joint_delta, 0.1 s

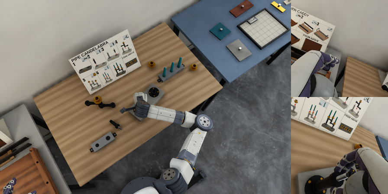R joints 44 63 -42 118 41 -90 68, 529 -349 172, 0 1 -100, 89 -46 -1, 26, tips 14 26 124, 23 68 125, 6 66 124, -10 41 57, -22 41 52. L joints 0 49 38 130 76 -76 66, 458 341 350, 39 -76 -52, -89 -45 0, 96, tips 15 12 123, 21 -106 124, 4 -106 125, -13 -107 122, -28 -104 102. Torso joints 728. Base. Camera 138 -144 1435, 30 -20 -93, -59 -81 -2

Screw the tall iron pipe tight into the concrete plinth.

R526432486484435355634485t501503498i500499499m500499499r500500500l500500500 L500499501500501500499500 B500500500
